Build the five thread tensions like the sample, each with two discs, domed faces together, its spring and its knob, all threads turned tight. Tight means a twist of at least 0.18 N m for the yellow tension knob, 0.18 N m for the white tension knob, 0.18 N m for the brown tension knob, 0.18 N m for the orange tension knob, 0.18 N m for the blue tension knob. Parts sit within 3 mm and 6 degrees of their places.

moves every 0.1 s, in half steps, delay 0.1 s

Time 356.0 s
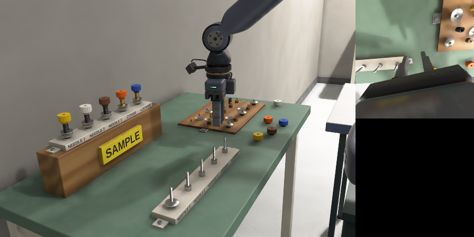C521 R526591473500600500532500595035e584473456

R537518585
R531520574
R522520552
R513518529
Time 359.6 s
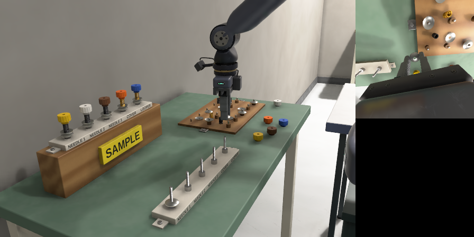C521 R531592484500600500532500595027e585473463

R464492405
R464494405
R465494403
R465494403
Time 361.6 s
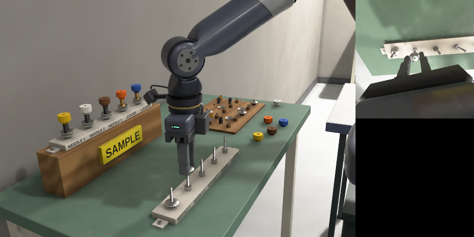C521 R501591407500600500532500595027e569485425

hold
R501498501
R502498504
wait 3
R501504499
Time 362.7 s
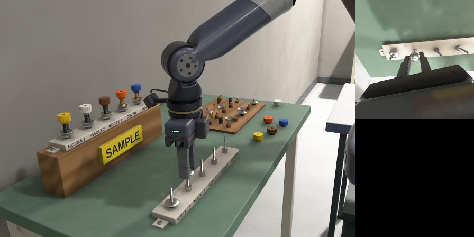C521 R501594407500600500532500595027e569486425

hold
hold
R503522500
R503544500
R501540501
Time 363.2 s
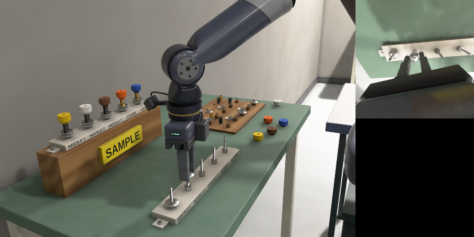C521 R501596407500600500532500595027e567487424

R501518501
hold
R503500500500500500510
R503500500500500500509
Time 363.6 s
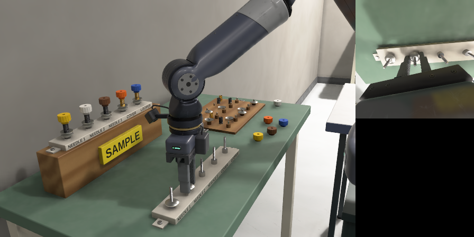C521 R501602407500600500532500595027e565489424

hold
R501498501
hold
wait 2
R501480501
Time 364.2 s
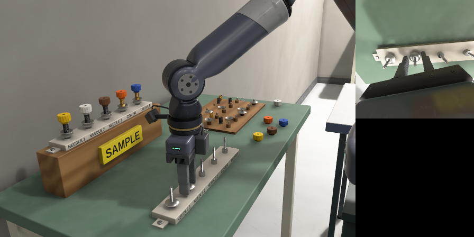C521 R501602407500600500532500595036e565490424

R503460503
R507440513
R513430527
R525436552
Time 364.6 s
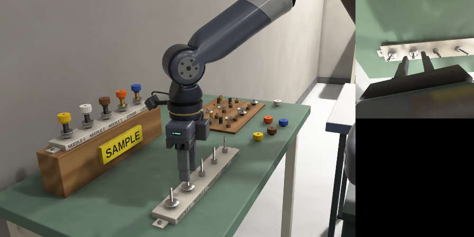C521 R502593409500600500532500595036e568486425

R534454577
R540478591
R542496595
R543504597
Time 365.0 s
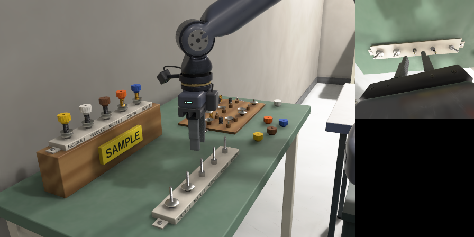C521 R509585425500600500532500595036e576477433

R543506597
R545506598
R545506598
R543504597
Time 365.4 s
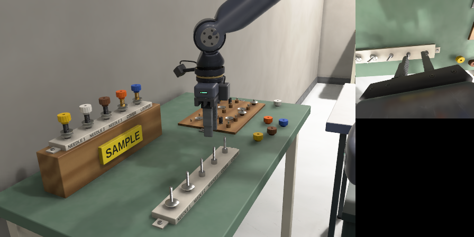C521 R518586446500600499532501595036e582473442

R543506597
R543506597
R543506597
R542504598
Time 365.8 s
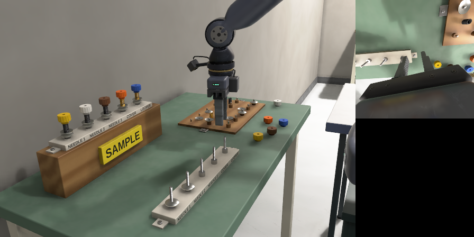C521 R527588467500600499532501595036e586470452

R543504599
R543506597
R543506597
R542506595
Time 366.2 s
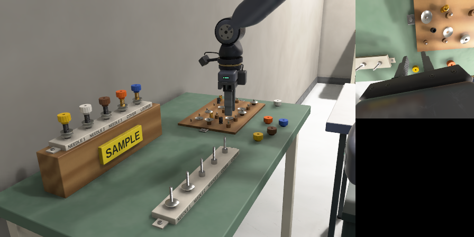C521 R536589488500600499532501595036e589470461

R543506597
R545508595
R542510592
R537518583
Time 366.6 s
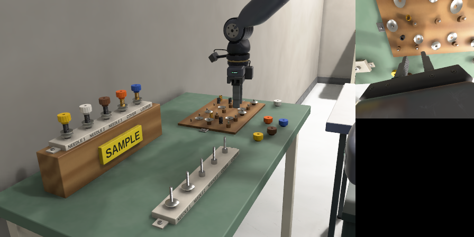C521 R545591509500600499532501595036e592472471

R533524570
R521526545
R510524524
R503514508
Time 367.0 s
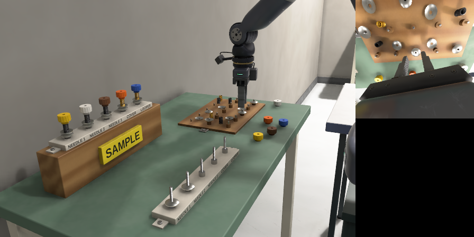C521 R550596521500600499532501595036e593476480

R501504501
hold
hold
hold
hold
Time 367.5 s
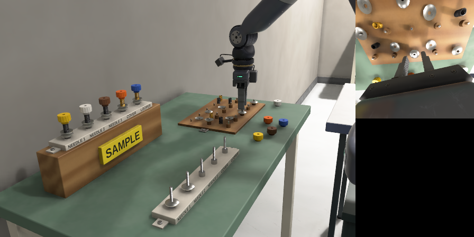C521 R550598522500600500532500595036e592477482

R501500499
hold
hold
R501498499
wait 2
R501514499
R501526499
R501526499
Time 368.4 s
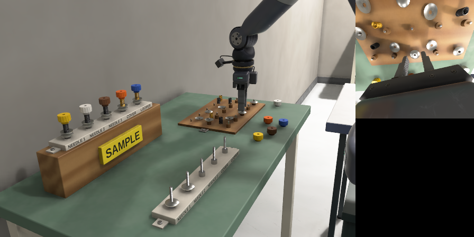C521 R550600522500600499532500595036e592478482

R501514499
R501506499
hold
hold
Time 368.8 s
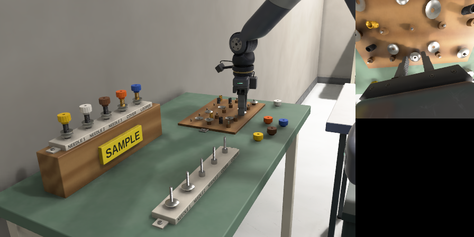C521 R550603522500600500532500595036e590480483

R503498500500500500482
hold
hold
R500500500
hold
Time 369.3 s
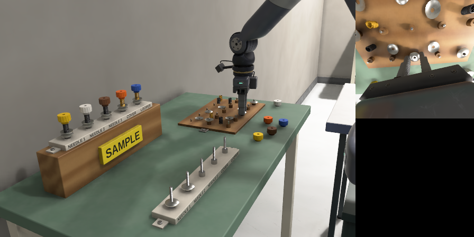C521 R550603522500600499532500595027e590480484

hold
hold
R501484499
R500468494
R491456475
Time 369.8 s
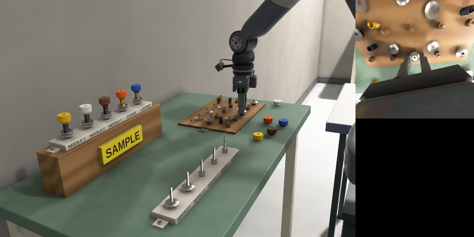C521 R550601522500600500532500595027e590479483

R480454451
R471464426
R467480410
R462490403500500500500
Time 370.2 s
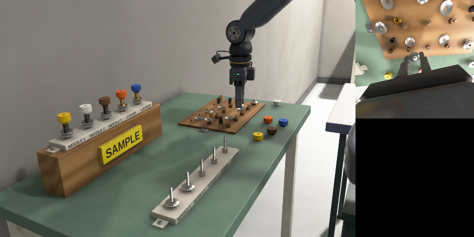C521 R545593510500600500532500595027e592474475

R461492402
R461494402
R462494403
R462494403
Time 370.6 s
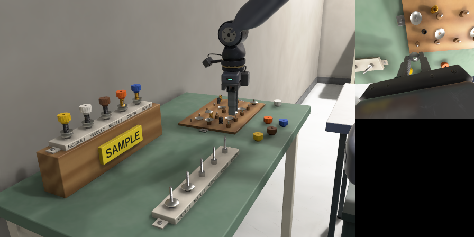C521 R537591489501600500533499595027e589471464

R464494402
R462496403
R462496403
R461494405
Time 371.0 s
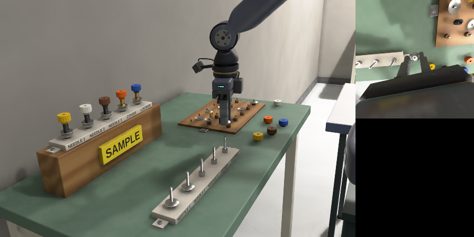C521 R529590468501600501533499595027e586471454

R461494405
R462494403
R462494403
R464496405
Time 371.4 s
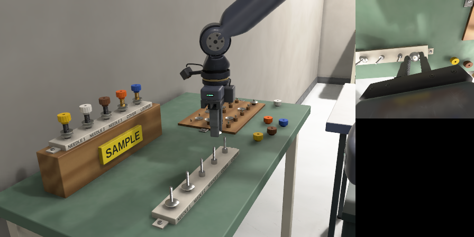C521 R520589447501600501533499595027e582472445

R464496405
R467500413
R471502426
R479508450
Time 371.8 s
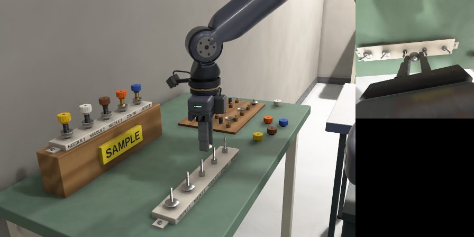C521 R512589427501600501533499595027e577476435

R488510469
R495508487
R500502497
hold
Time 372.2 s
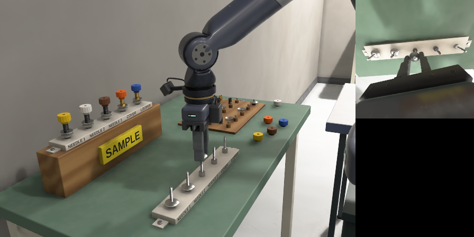C521 R510591421501600500532500595027e574479432

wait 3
R503498503
hold
R503498503
hold
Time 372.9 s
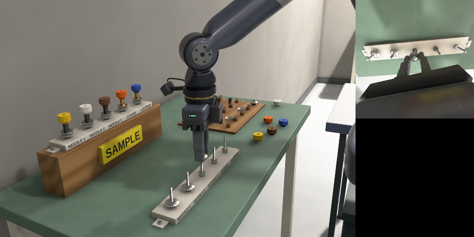C521 R510591421500600500532500595027e574479432

hold
hold
R501504501
R503510500
R503514500
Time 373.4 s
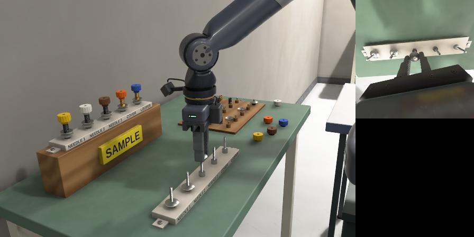C521 R510592421500600500532500595027e574479432

R503512500
R501506501
hold
hold
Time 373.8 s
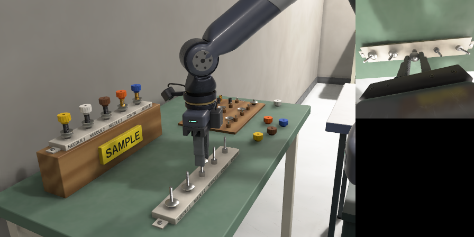C521 R510594421501600500532500595027e573480432

R501522501
R501544501
R503540500
R503518500
R503506500
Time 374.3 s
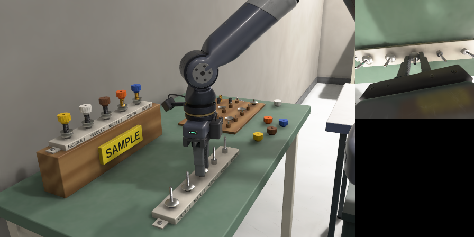C521 R510601421501600500532500595027e570483431

R501500501500500500510
R501500501500500500509
hold
hold
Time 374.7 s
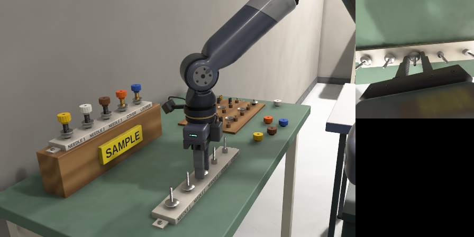C521 R510602421501600500532500595036e569483431

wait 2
R503480500
R503460503
R504436507
R509422517
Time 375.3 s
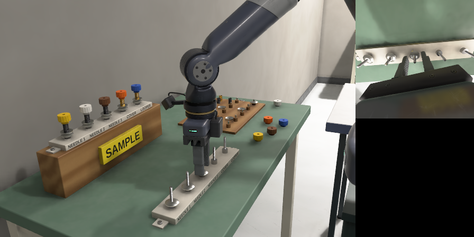C521 R510598421500600500532500595036e571482431

R521422539
R531434566
R539462587
R543490594
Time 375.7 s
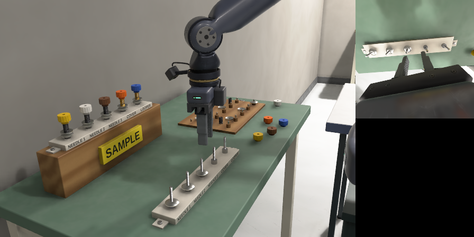C521 R513582430500600500532500595036e581473436

R545504598
R546510599
R546512599
R545512598
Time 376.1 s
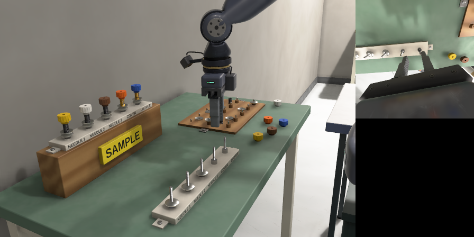C521 R523582450500600500532500595036e587469445

R545510598
R546510599
R546512599
R546512599
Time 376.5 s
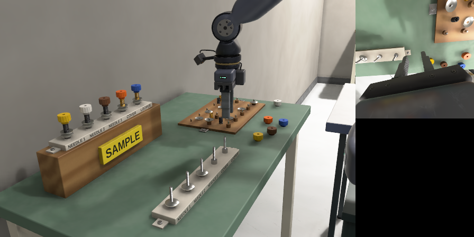C521 R532585471500600500532500595036e591468454

R545512598
R545512598
R545512598
R545510598
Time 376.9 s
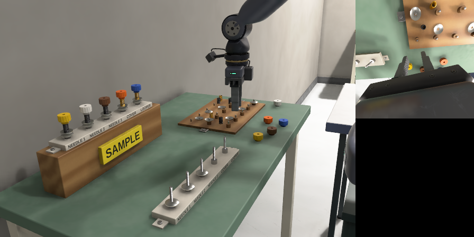C521 R541588493500600499532501595036e593469464

R545510601
R546512599
R545512598
R545512598
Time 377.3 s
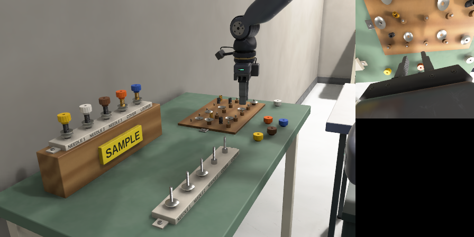C521 R551590514500600499532501595036e596472475

R545512598
R545512595
R542514587
R536518576
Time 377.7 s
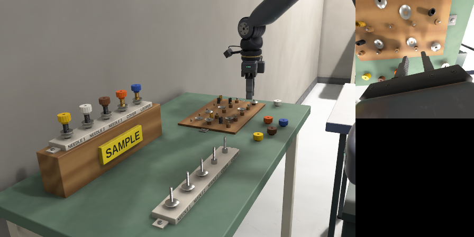C521 R560593535500600499532501595036e598477487

R524518553
R515516531
R507510513
hold
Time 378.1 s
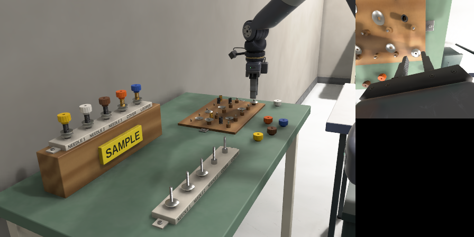C521 R565597548500600499532501595036e600482494

hold
hold
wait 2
R500498497
hold
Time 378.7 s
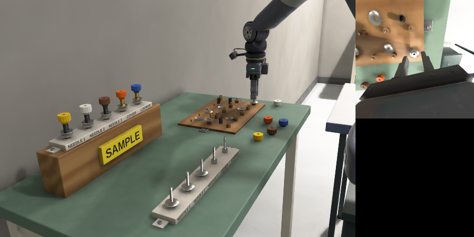C521 R566598548500600500532500595036e600482495

R500500497
hold
hold
R501512499
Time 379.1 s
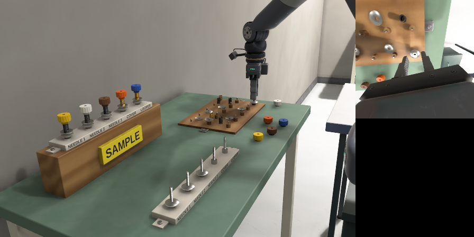C521 R565598548500600500532500595036e599482495

R501526499
R501526499
R501514499
R501506499
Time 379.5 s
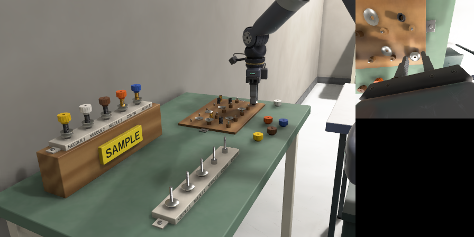C521 R565602548500600500532500595036e598484496

hold
hold
R500498500500500500482
hold
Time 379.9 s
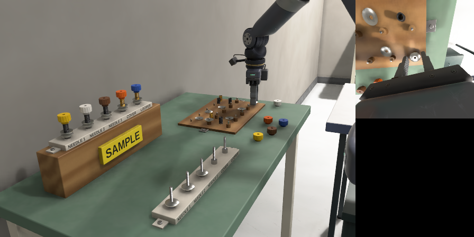C521 R565603548500600500532500595035e598485497

hold
hold
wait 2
R501484499
R500468494
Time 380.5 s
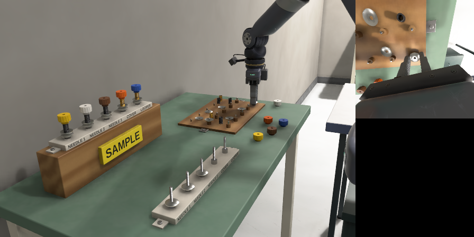C521 R565603548500600500532500595027e598485497

R488462469
R477468440
R467478419
R461486408
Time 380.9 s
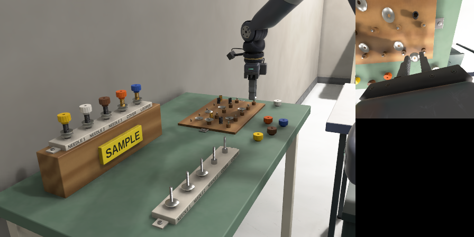C521 R562596539500600500533500595027e599480491

R460490403
R460492400
R461492402
R460492403
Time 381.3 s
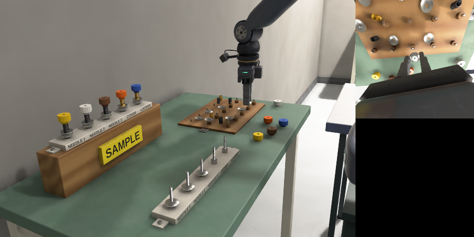C521 R553594518501600500533500595027e595474479

R461492405
R460492406
R461494405
R460492403
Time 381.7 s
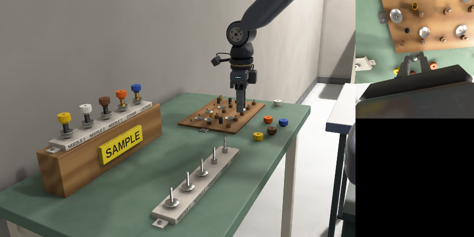C521 R544592498501600500533499595027e592471468

R460492403
R460492403
R460492403
R460492403
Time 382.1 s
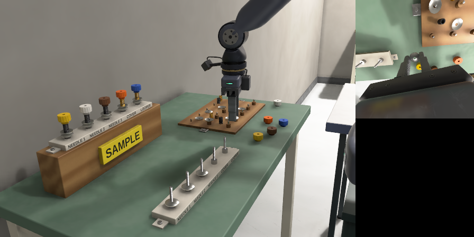C521 R535591477501600500533499595027e589470458

R460492403
R461494405
R461494405
R461494408
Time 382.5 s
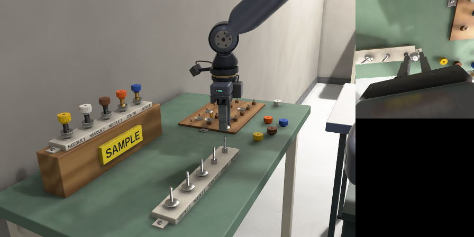C521 R526590456501600501533499595027e586470449

R464496413
R470502427
R480508448
R488512469499500501500
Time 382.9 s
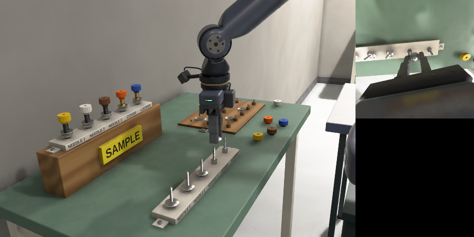C521 R519590438501600501533499595027e581473440

R494508486
hold
hold
hold
hold
